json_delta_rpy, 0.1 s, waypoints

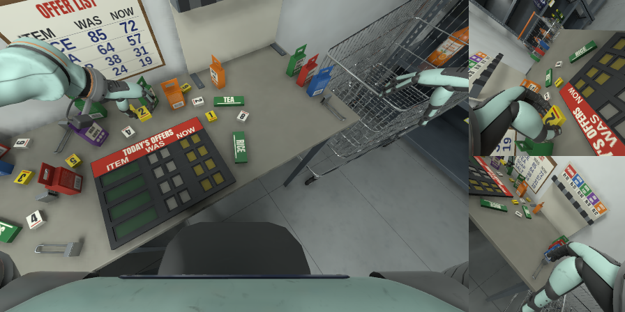R 419 -380 188, 0 0 -100, 83 56 0, 81, tips 13 -10 103, 18 89 104, 3 90 105. L 458 243 129, 10 9 -99, -62 78 1, 24, tips 13 -19 104, 18 -56 105, 3 -57 105. Base. Head 0 54. Camera 143 0 498, 45 0 -90, 0 -100 0

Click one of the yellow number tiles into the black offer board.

{"right": {"position": {"x": 0.6, "y": 0.2, "z": 0.3}, "rotation": {"roll": 0.1, "pitch": -0.5, "yaw": 0.2}, "thumb": {"thumb_x": -0.1, "thumb_y": 0.1, "thumb_z": 0.0}, "index": {"index_x": 0.0, "index_y": -0.1, "index_z": 0.0}, "middle": {"middle_x": 0.0, "middle_y": -0.1, "middle_z": 0.0}}, "left": {"position": {"x": -8.8, "y": -117.8, "z": -78.8}, "rotation": {"roll": -0.3, "pitch": -0.1, "yaw": -8.3}, "grip": 0.13, "thumb": {"thumb_x": 2.0, "thumb_y": -22.4, "thumb_z": -7.0}, "index": {"index_x": -1.3, "index_y": 13.9, "index_z": -5.0}, "middle": {"middle_x": 0.2, "middle_y": 7.8, "middle_z": -2.9}}, "base": {"forward": 0.0, "left": 0.1, "turn_left": 0.0}, "head": {"pan": 0.2, "tilt": -0.1}}
